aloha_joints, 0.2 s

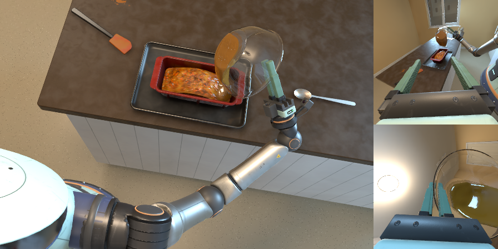R joints 25 26 39 73 -49 74 12, 503 -459 1200, 58 49 65, 49 43 -76, 10. L joints 17 45 31 133 -67 78 -17, 348 201 1234, 44 -88 -16, -90 -44 -3, 80. Torso joints 377. Camera -8 -280 1995, 37 0 -93, 16 -99 6
[0.304, 0.782, 0.542, 2.313, -1.166, 1.367, -0.291, 1.00, 0.445, 0.461, 0.675, 1.276, -0.855, 1.288, 0.215, 0.13, 0.377]

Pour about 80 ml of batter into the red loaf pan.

[0.300, 0.780, 0.547, 2.315, -1.164, 1.370, -0.292, 1.00, 0.451, 0.426, 0.698, 1.242, -0.806, 1.275, 0.213, 0.00, 0.377]
